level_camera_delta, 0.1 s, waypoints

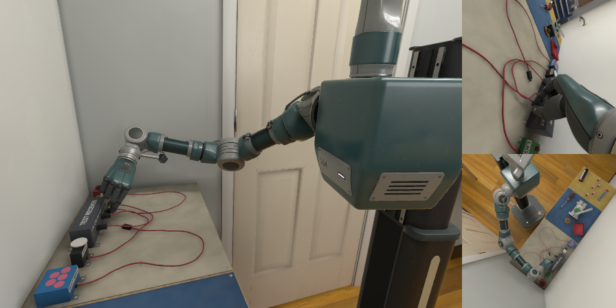R -338 346 625, -41 89 -19, 34 -5 -94, 1, tips 14 35 125, 16 57 126, 6 45 64, -10 43 57, -21 42 52. Base. Camera 383, 0 28 96, 100 -1 0

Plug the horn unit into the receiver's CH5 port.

R499500499500500500499t502511497i502488497m500500500r500500499l500499500 B500500500
